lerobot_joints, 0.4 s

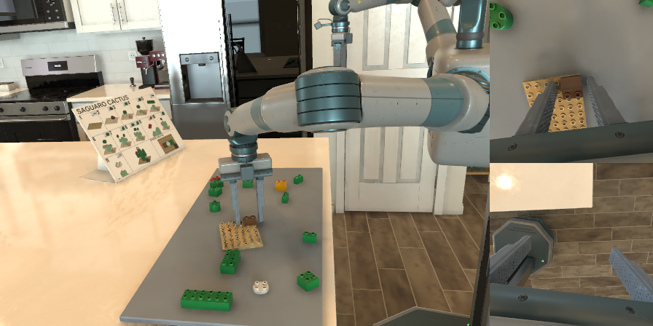R joints -12 127 24 116 -54 82 -145, 448 -403 276, 0 0 -100, 0 -100 0, 128. L joints 112 57 -124 108 -83 72 -14, 562 369 35, 0 0 -100, -88 -48 0, 49. Torso joints 710. Base. Camera 199 1246 537, 36 -87 -35, -93 -36 -7
{"right_j1.pos": -11.9, "right_j2.pos": 126.8, "right_j3.pos": 23.6, "right_j4.pos": 116.2, "right_j5.pos": -53.9, "right_j6.pos": 81.5, "right_j7.pos": -145.0, "right_grip.pos": 100, "left_j1.pos": 112.4, "left_j2.pos": 56.7, "left_j3.pos": -123.7, "left_j4.pos": 108.4, "left_j5.pos": -82.9, "left_j6.pos": 72.4, "left_j7.pos": -14.2, "left_grip.pos": 39, "t1.pos": 710.1, "forward.pos": 0.0, "left.pos": 0.0, "turn_left.pos": 0.0}

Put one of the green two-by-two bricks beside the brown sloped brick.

{"right_j1.pos": -11.7, "right_j2.pos": 126.8, "right_j3.pos": 23.5, "right_j4.pos": 116.3, "right_j5.pos": -53.9, "right_j6.pos": 81.6, "right_j7.pos": -144.9, "right_grip.pos": 100, "left_j1.pos": 113.2, "left_j2.pos": 56.7, "left_j3.pos": -123.3, "left_j4.pos": 108.5, "left_j5.pos": -82.2, "left_j6.pos": 73.3, "left_j7.pos": -14.3, "left_grip.pos": 39, "t1.pos": 710.4, "forward.pos": 0.0, "left.pos": 0.1, "turn_left.pos": 0.0}
